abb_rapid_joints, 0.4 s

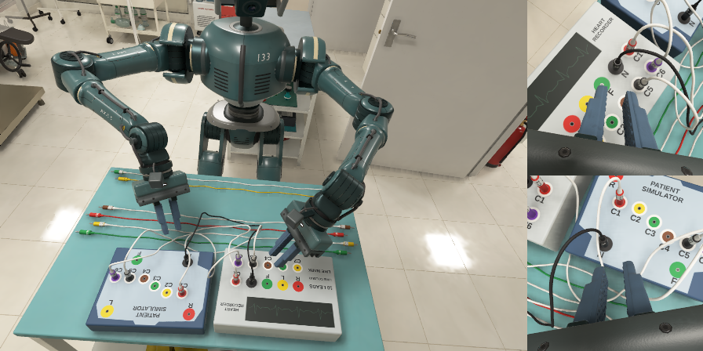R joints 100 38 -103 94 79 -55 28, 593 -122 127, 49 23 -84, 54 -84 8, 18. L joints 92 27 -91 56 112 -65 -42, 658 126 138, 25 -49 -84, -91 -41 -3, 19. Torso joints 369. Base. Camera 981 55 708, -71 4 -71, -3 100 9
T_ROB_R: MoveAbsJ [100.2,37.8,-102.8,94.0,78.6,-55.1,27.7], vmax, fine, tool0;
T_ROB_R: g_MoveTo 18.5;
T_ROB_L: MoveAbsJ [92.4,27.2,-91.1,55.7,112.0,-64.5,-42.0], vmax, fine, tool0;
T_ROB_L: g_MoveTo 18.6;
Set_torso [368.5];
Set_base [0.0,0.0,0.0];

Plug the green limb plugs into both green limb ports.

T_ROB_R: MoveAbsJ [106.7,34.8,-106.0,84.0,92.4,-78.1,-3.0], vmax, fine, tool0;
T_ROB_R: g_MoveTo 27.2;
T_ROB_L: MoveAbsJ [102.3,27.1,-101.4,57.9,107.3,-79.6,-44.4], vmax, fine, tool0;
T_ROB_L: g_MoveTo 25.6;
Set_base [0.2,0.0,0.0];
